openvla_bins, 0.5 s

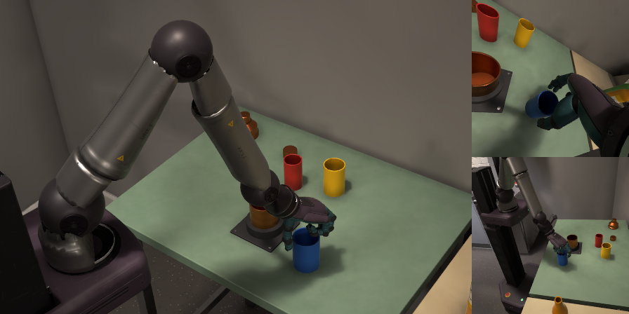R 152 173 1564, 7 79 61, 87 -35 35, 74, tips 15 2 125, 24 91 126, 6 91 125, -10 40 66, -22 39 60. Base. Camera 1183, -7 -79 -61

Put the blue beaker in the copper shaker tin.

128 128 128 128 128 128 119 128 140 128 128 115 128 128 113 128 128 128 128 128 128 128 128 128 128
